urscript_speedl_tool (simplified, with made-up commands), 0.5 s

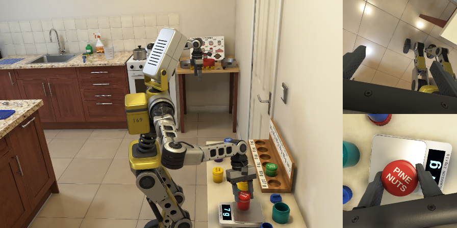R 249 826 985, 9 94 -33, -97 0 -25, 53. L 136 569 1844, 0 100 0, 14 0 -99, 110. Base. Camera 920, -2 41 91, 100 6 0

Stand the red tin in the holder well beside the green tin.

right: speedl(in_tool([-0.087, -0.134, -0.137, 0.15, 0.00, -0.39]), a=5)
right: rq_move(156)
left: speedl(in_tool([0.000, 0.000, 0.000, 0.00, 0.00, 0.00]), a=5)
left: rq_move(0)
set_base([0.000, 0.000, 0.000])
